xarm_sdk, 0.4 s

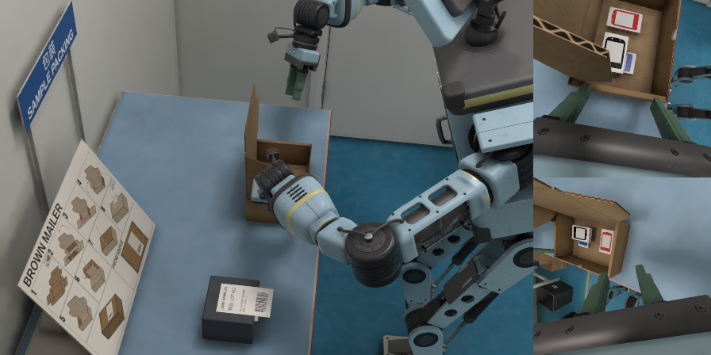R 450 -230 177, 18 44 -88, 33 -87 -36, 40. L 486 80 81, -4 -52 -86, -99 11 -1, 90. Base. Camera 530 1417 1435, -1 -72 -69, -100 -2 3
right.set_servo_cartesian([450.5, -230.4, 177.2, -157.5, -17.5, 13.9])
right.set_gripper_position(311)
left.set_servo_cartesian([485.8, 80.0, 80.7, -179.1, -31.2, -96.6])
left.set_gripper_position(693)
base.move(0.0, 0.0, 0.0)

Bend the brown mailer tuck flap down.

right.set_servo_cartesian([465.7, -235.7, 207.3, -148.6, -1.5, -9.7])
left.set_servo_cartesian([485.0, 80.9, 64.7, -179.1, -30.1, -96.6])
left.set_gripper_position(697)
